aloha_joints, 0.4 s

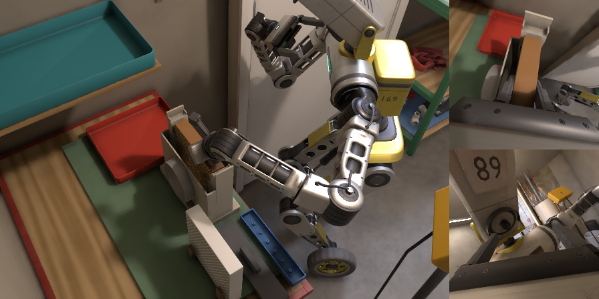R joints 31 -1 -19 129 -50 75 -4, 183 -4 355, -69 63 35, 55 77 -32, 110. L joints 112 76 -99 102 -62 64 -31, 476 288 204, 39 -54 -75, -81 -59 0, 38. Torso joints 319. Base. Camera 362 1078 1197, 3 -62 -78, -100 -5 0
[1.951, 1.335, -1.724, 1.787, -1.087, 1.124, -0.533, 0.34, 0.537, -0.010, -0.337, 2.246, -0.876, 1.307, -0.078, 1.00, 0.319, 0.000, 0.000, 0.000]

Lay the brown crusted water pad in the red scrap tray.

[2.099, 1.272, -1.715, 1.701, -1.031, 1.261, -0.487, 0.29, 0.541, -0.010, -0.336, 2.246, -0.876, 1.304, -0.074, 1.00, 0.318, 0.000, 0.000, 0.000]
